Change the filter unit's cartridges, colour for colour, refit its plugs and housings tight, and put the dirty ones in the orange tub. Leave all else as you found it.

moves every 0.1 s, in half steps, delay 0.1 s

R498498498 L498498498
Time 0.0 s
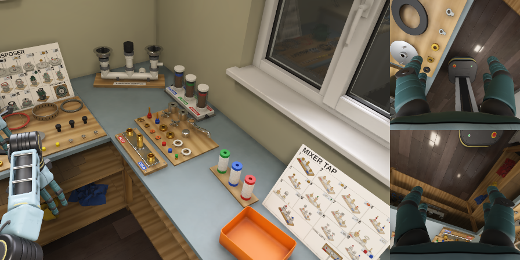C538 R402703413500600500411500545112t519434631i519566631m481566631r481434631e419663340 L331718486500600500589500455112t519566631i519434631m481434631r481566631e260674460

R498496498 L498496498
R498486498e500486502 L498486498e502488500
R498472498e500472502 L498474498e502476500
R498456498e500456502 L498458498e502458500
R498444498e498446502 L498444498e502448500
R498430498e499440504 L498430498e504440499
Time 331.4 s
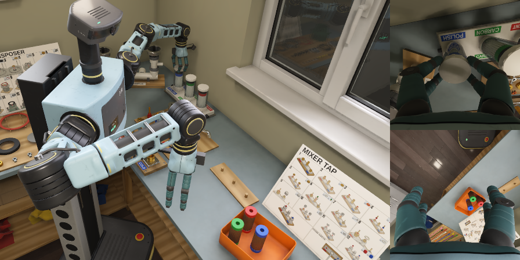C538 R507660396500600500517500599112t519434631i519566631m481566631r481434631e441620358 L497718664500600500544500410041t519528630i519471631m481470631r481529631e454649602

L498498498500644500500
L498498498500646498500
L498498498500646498500
L498498500500646500500
L498498500500644500500
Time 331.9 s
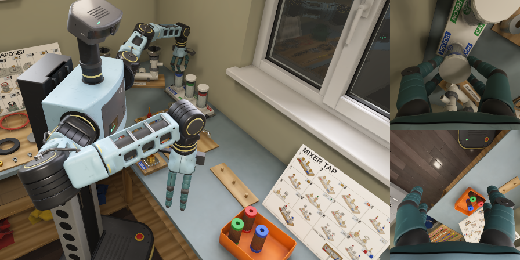C538 R507660396500600500517500599112t519434631i519566631m481566631r481434631e441620358 L497718664500600500450500413041t519528630i519471631m481470631r481529631e454649602

L498498500500644500500
L498498500500644500500
L498498500500644500500
L498498500500646500500
L498498500500646500500
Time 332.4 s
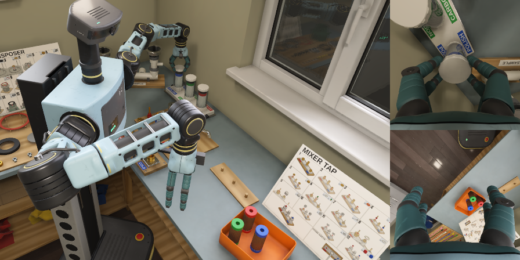C538 R507660396500600500517500599112t519434631i519566631m481566631r481434631e442620358 L497718664500600500400500494041t519528630i519471631m481470631r481529631e453649602

L498498500500646500500e500508502
L500498500500644500500
L500498500500644502500
L500498500500644502500
L500498500500642500500
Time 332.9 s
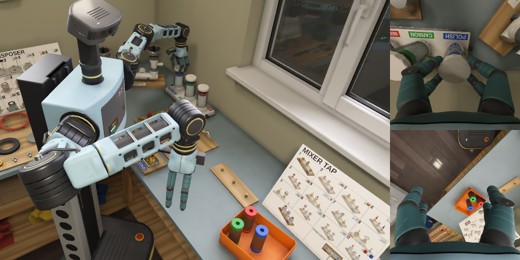C538 R507660396500600500517500599112t519434631i519566631m481566631r481434631e442620358 L497718664500600500447500585041t519528630i519471631m481470631r481529631e453650602

L500498498500628500500
L500496498500608500500t499484496i500526491m500527491r500474491
L500496498502574500500t500495499i500509498m500510498r500491498
Lt500501500i500499500m500499500r500501500
L500496498502498500500t500503500i500497500m500497500r500503500
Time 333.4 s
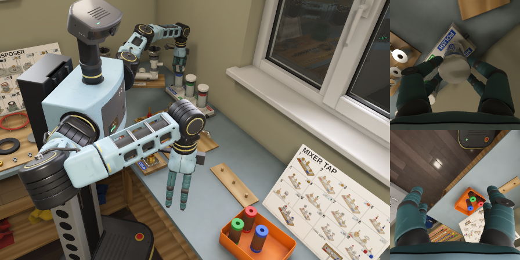C538 R507660396500600500517500599112t519434631i519566631m481566631r481434631e442620358 L497718664500600500526500596042t519528630i519470631m481469631r481529631e454650602

L500498498500462500500t500505500i500496500m500496500r500505500
L500498498500420500500t499509500i500493500m500493500r500508500
L498498498500388500500i500492500
L498498498500366500500t499504500i500495500m500497500r500504500
L496498499500358500500i500498500
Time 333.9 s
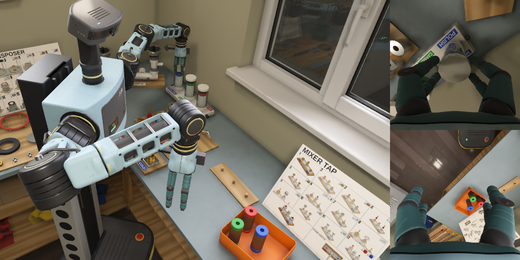C538 R507660396500600500517500599112t519434631i519566631m481566631r481434631e441620358 L497718664500600500500500600058t519537631i519463631m481463631r481537631e454650602

L498498498500354500500t500500501
L498498498500354500500i500501500
L498498498500352500500
L498498498500352500500
L498498498500352500500
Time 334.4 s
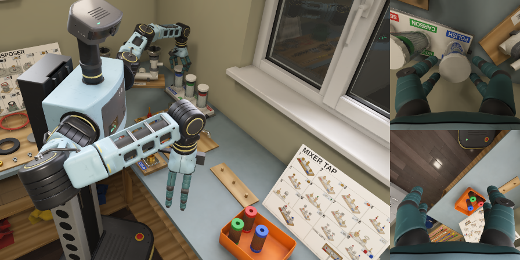C538 R507660396500600500517500599112t519434631i519566631m481566631r481434631e441620358 L497718664500600500417500555061t519538631i519462631m481462631r481538631e454650602

L498498498500354498500
L497498496500354498500
L498498498502354500500
L498496498500352500500e496504501
L498498498500352500500
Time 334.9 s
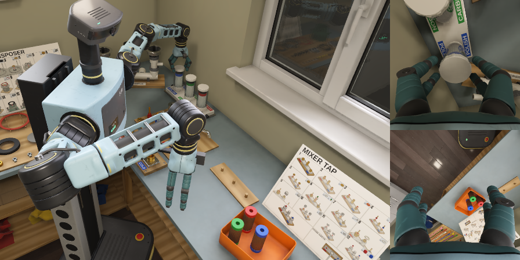C538 R507660396500600500517500599112t519434631i519566631m481566631r481434631e441620358 L497718664500600500408500460060t519538631i519462631m481462631r481538631e454649602

L498498498500352500500
L498498498500354500500
L498498498500354500500
L498498498502354500500
L498498498502352500500
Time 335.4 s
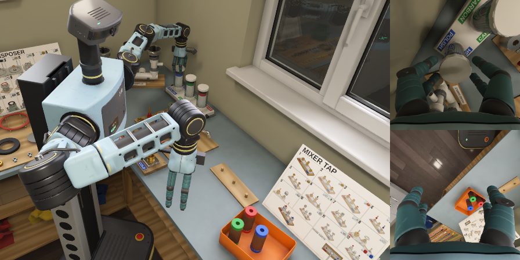C538 R507660396500600500517500599112t519434631i519566631m481566631r481434631e441620358 L497718664500600500484500401060t519538631i519462631m481462631r481538631e454650602

L498498498502352500500
L498498498500352500500
L498498498500356498500
L498498498500370500500
L498498498500392500500t500494500i500506500m500506500r500494500
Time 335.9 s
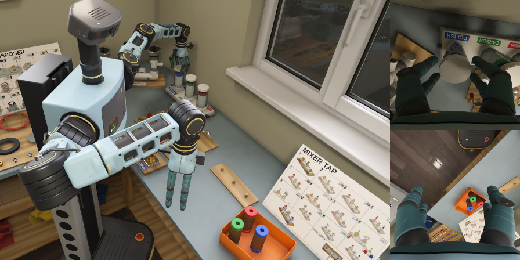C538 R507660396500600500517500599112t519434631i519566631m481566631r481434631e441620358 L497718664500600500575500433060t519538631i519462631m481462631r481538631e454649602

L498496498500428500500t500488500i500512500m500512500r500488500
Lt500488500i500512500m500512500r500488500
Lt500495500i500504500m500505500r500496500
L498498498t500492497i500512497m500514497r500487497
Lt500483494i500526491m500528491r500474491
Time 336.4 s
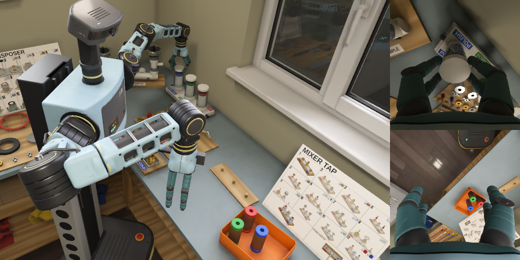C538 R507660396500600500517500599112t519434631i519566631m481566631r481434631e441620358 L497718664500600500597500477045t519530632i519469631m481468632r481531631e455649602

Lt500477491i500535486m500537485r500465486
Lt500478493
Lm500535486
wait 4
L498494498
hold
hold
hold
L498496498502516500500
L498496498502536500500
